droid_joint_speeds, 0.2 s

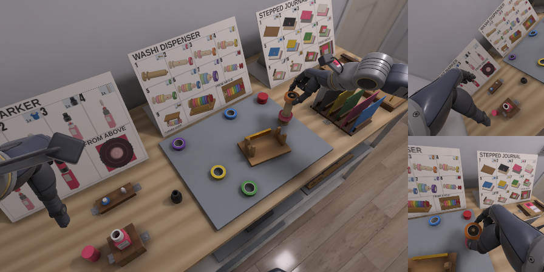R joints 55 81 -89 93 58 -50 77, 609 -197 981, 18 47 -87, 93 -36 0, 26, tips 15 18 124, 15 73 126, 6 45 63, -10 43 57, -22 41 51. L joints 90 90 -46 100 91 -97 10, 393 423 1170, 0 0 -100, -100 0 0, 96, tips 15 12 123, 21 -106 124, 4 -106 125, -13 -107 122, -28 -104 102. Torso joints 570. Base. Camera 148 257 1507, 60 -18 -78, -33 -94 -3

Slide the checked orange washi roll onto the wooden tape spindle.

[0.00, -0.23, -0.25, -0.10, -0.29, 0.26, 0.08, 0.88, 0.000, 0.000, 0.000, 0.000, 0.000, 0.000, 0.000, 0.000, 0.000, 0.000, 0.000, 0.000, 0.000, 0.000, 0.000, 0.01, -0.03, -0.02, 0.02, -0.02, 0.02, 0.00, 0.00, 0.000, 0.000, 0.000, 0.000, 0.000, 0.000, 0.000, 0.000, 0.000, 0.000, 0.000, 0.000, 0.000, 0.000, 0.000, 0.012, 0.000, 0.000, 0.00]
